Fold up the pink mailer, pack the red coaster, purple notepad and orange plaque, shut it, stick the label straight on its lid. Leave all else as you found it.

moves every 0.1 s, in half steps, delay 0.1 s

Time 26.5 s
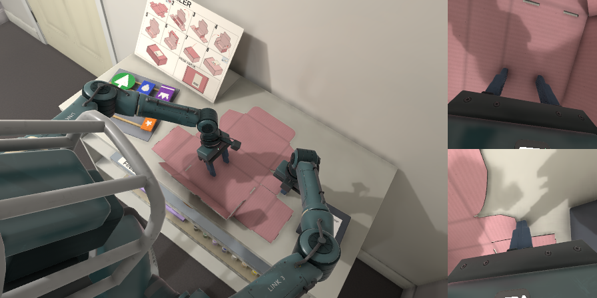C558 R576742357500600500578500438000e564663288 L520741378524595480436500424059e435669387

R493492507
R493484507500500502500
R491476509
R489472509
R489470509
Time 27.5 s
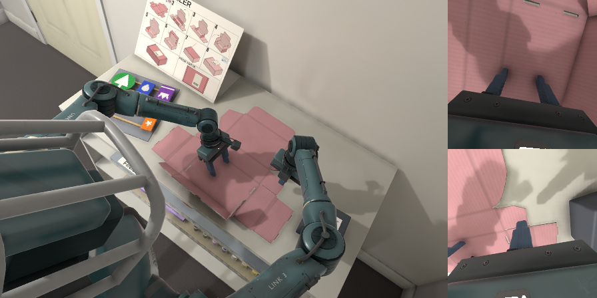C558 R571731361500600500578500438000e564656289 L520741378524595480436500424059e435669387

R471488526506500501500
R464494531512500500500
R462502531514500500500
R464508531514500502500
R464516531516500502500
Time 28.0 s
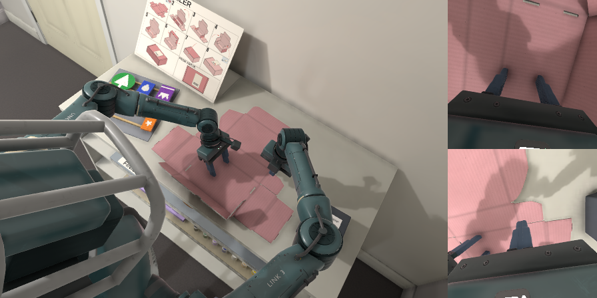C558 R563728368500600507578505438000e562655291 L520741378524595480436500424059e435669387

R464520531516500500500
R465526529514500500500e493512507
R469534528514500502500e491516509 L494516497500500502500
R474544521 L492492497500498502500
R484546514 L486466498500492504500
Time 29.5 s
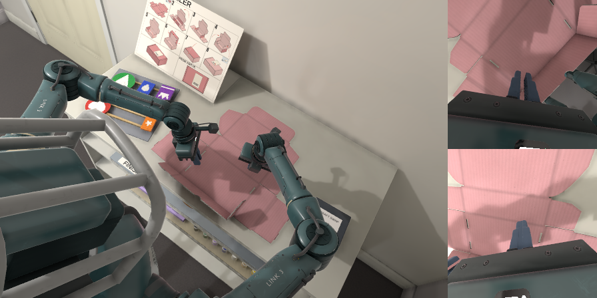C558 R546730373494598521597511476006e562658291 L498724373529595494493496400000e409659393

R482492486502464498540 L446494485496462500500
R482496488502464498540 L446494485496462500500
R478500487504464500540 L444494485496462500500
R478506485506466499540 L443494483496462500500
R478510487506466497534 L445494483496462500500e452494490
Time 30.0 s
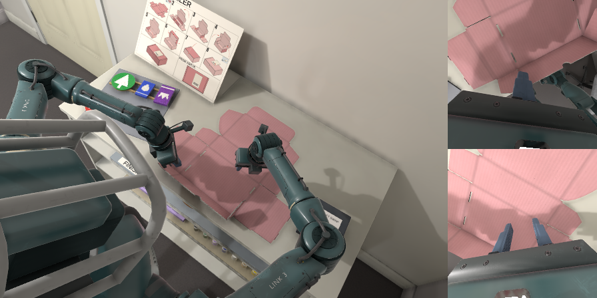C558 R541728370490597520599509507046e564656289 L485722370530595500525493403000e397659391

R476514489506464499500 L446496485496462499500e452490488
R478516487504464500500 L450504488496462499500
R478516485506466499500 L459514491494462501500
R476514487506466499500 L476538499494462501500
R478514487506466499500 L493560507494466499500
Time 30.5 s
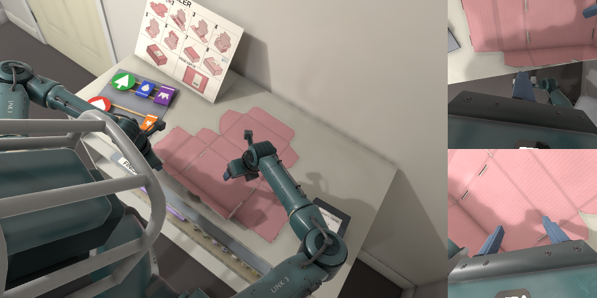C558 R535732366484596521591506540080e565659286 L471723366530595508558488419000e385658388

R476514487506464499500 L506570513492470497500
R476514487506464499500e501502496 L512568515492476497500
R476514487506466499500 L509542509496488499500
R478516487506468499500 L502512504500496500500
R484522488504474500500
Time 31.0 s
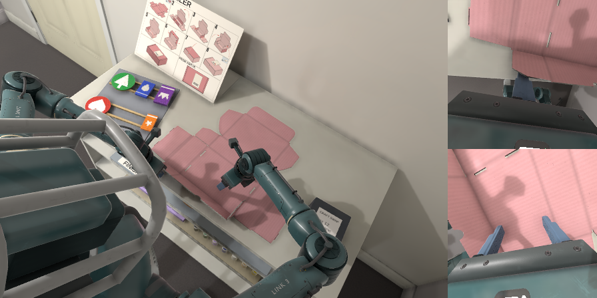C558 R528736362478595520571502570080e566662285 L471738369529595509575483436000e387666387

R489526491502482500500
R494528497
R498528500500498500500
R500518500
hold
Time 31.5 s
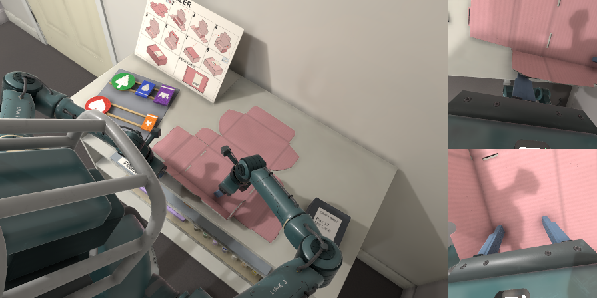C558 R526741361476595520563500578080e565665285 L471738368529595510575483436000e387666387

R500516498498500500500
hold
L502500504
L507492521
L513480541
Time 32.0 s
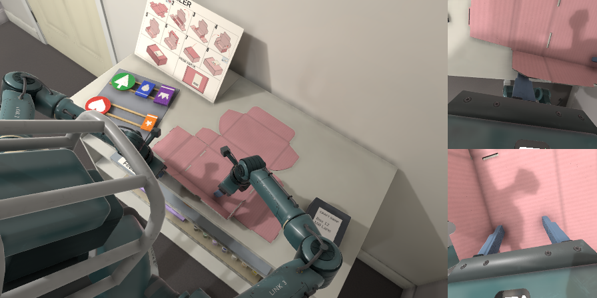C558 R526741361476595520563499578080e565665285 L471738369529595510575483436000e387666387

L522474544
L533472536
L543472523
L554474513
L560480498e558496515
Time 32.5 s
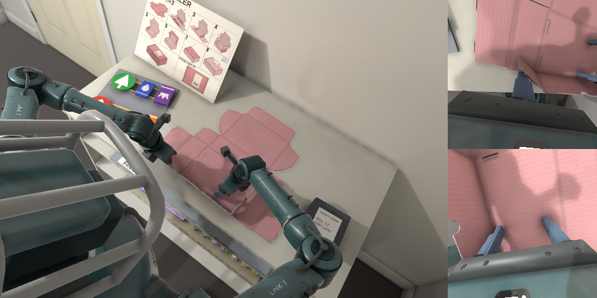C558 R526741361476595520563499578080e565665285 L479731378529595509575483436000e391663389

L561488486
L554498477
L547506470
L535516459
L526524452
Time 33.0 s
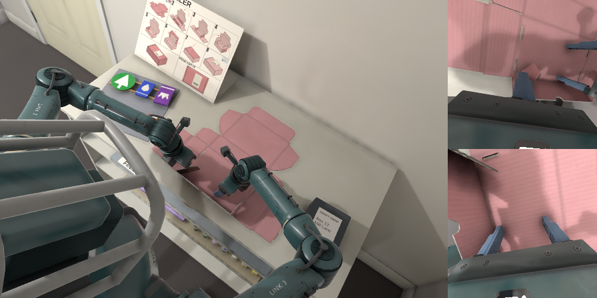C558 R526741361476595520563499578080e565665285 L494729372529595510575484436000e407664391

L512530452
L500530456
L497520472
L497506492
L501488520e495482505
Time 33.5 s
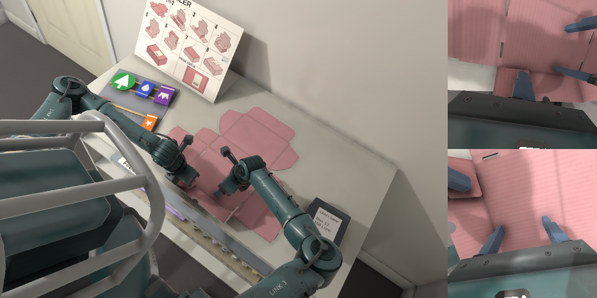C558 R526741361476595520563499578080e565665285 L496735362529595510575483436000e414670390

L506476546
L517480570
L529490585498500500500
L541500590495500505500
L551508584491500509500
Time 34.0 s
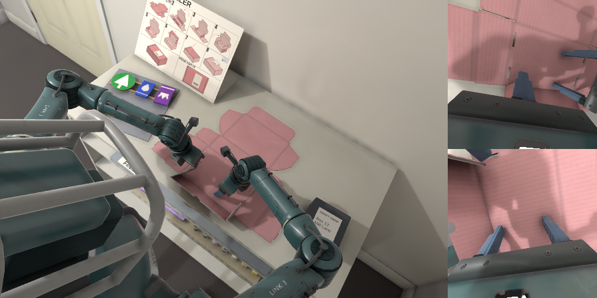C558 R526741361476595520563499578080e565665285 L501731380528596508576483437000e414665391

L558514577487502512500
L560520573486502516500e583502488
L557522565486502518500e594502480
L551520556486500516500e597506472
L537522540489500511500
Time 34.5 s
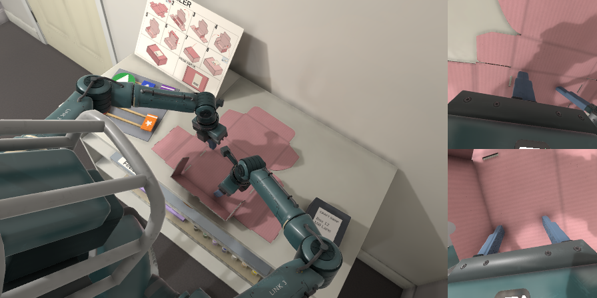C558 R526741361476595520563499578080e565665285 L515736397515599495577485437000e432666389

L519528522495500507500
L507534511498500502500
L503534506
L500522502
L502516502
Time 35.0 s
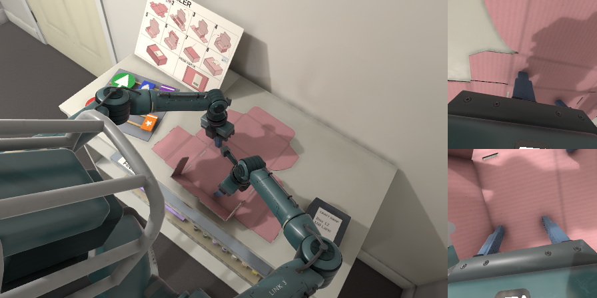C558 R526741361476595520563499578080e565665285 L519741401511599491577486438000e444669383

hold
hold
R504492500496504500460
R508472501496510500460
R519466508496522500460
R530476510492534501460
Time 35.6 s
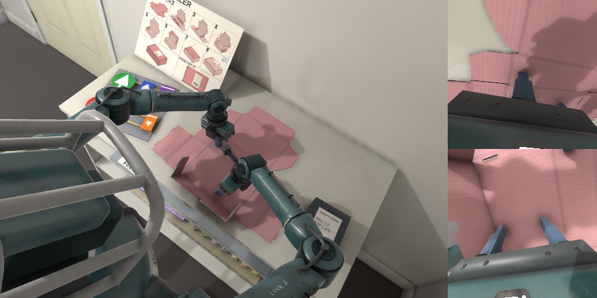C558 R526738361477595520565500576068e566664285 L519742401511599491577486438000e444670383

R534482512492538501460
R534486512492538501460e502478504
R534486512492538499460e501478506
R532486512492536499500
R532486510492536501500
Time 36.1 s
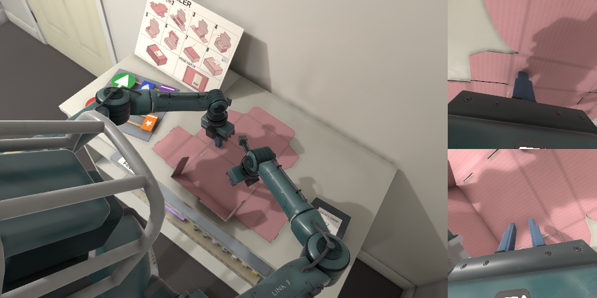C558 R535732364484597520589505546018e566658285 L519742401511599491577486438000e444670383

R533488508492536501500
R535490508490538499500
R537492505490538499500
R541496503492536499500
R544500500492536499500
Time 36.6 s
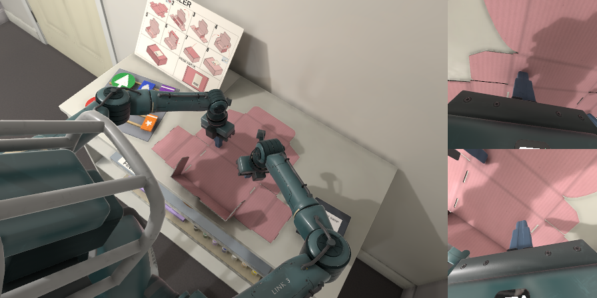C558 R544729365490598517599508515000e566657286 L519742401511599491577486438000e444670383

R548506494492538499500
R549510492492536499500
R555516487490536499500e502496498
R557518485490536499500
R557516485490538499500
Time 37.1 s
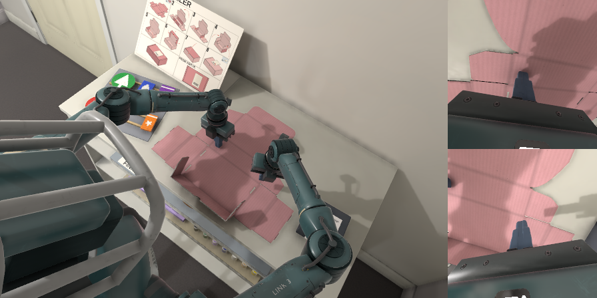C558 R557731363495599511598507480000e566656285 L519742401511599491577486438000e444670383

R556518483490538497500
R557518485490536497500
R555520485490534499500
R545524488492530499500
R535532492494524499500
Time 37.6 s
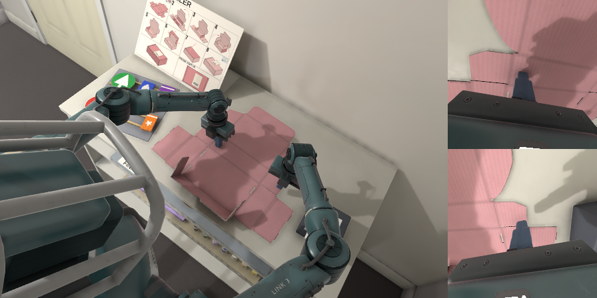C558 R572735358499600503585502447000e566658286 L519742401511599491577486438000e444670383

R520536496
R508536499500504500500
R502524502
hold
hold
